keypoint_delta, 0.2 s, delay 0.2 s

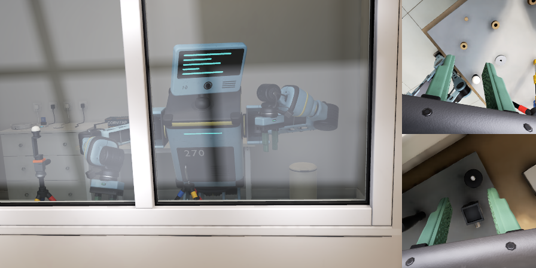R -367 526 1430, -15 92 -36, -92 0 39, 46. L 249 349 1602, 1 100 -2, -81 0 -59, 36. Base. Camera 643, -1 17 98, 100 4 0

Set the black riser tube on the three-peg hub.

R495504497499500498499500499 L500500500 B500500500
